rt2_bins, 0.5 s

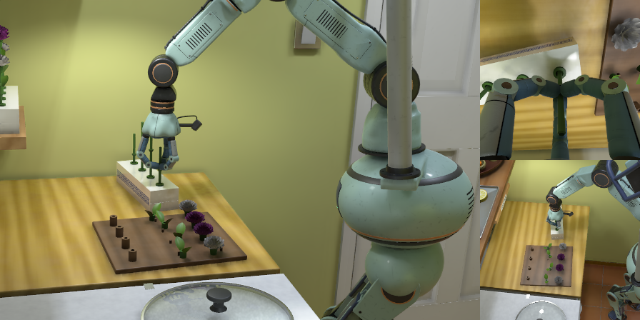R 498 205 100, 0 2 -100, -10 100 2, 2, tips 0 -8 130, 8 5 131, -8 5 131. Base. Camera -255 1771 661, 31 -90 -29, -94 -34 6

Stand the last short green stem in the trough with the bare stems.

0 128 128 115 128 128 128 255 128 128 128 128 128 129 128 128 128 128 128 128
